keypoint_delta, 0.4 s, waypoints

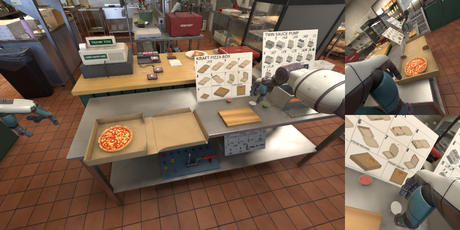R 534 528 751, 0 100 1, 5 -1 100, 53, tips 21 21 153, 34 95 155, 9 95 154. L -537 434 400, 12 99 8, -83 14 -53, 51, tips 21 -9 153, 21 -106 154, 8 -54 93. Base. Head -11 42. Camera 610, 0 67 74, 100 0 0

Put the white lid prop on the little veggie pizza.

R500552509500500495501499504t500500500i500500500m500499500 L500500500496501498504499502t500500500i500500500m500500500 B500500500
